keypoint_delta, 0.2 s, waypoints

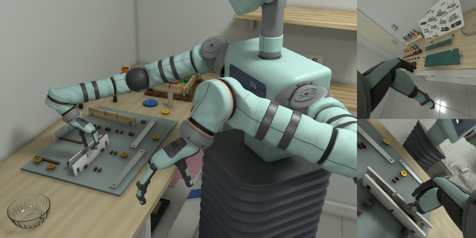R -309 750 1172, 1 100 0, 94 -1 -35, 19, tips 13 24 105, 18 55 105, 3 55 105. L -16 466 577, 0 100 0, 91 0 42, 81, tips 13 10 103, 18 -89 104, 3 -90 105. Base. Camera 828, 1 48 88, 100 -2 0

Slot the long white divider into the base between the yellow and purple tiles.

R504506509505499495491500501t501508498i500497499m500499499 L500500500 B500500500
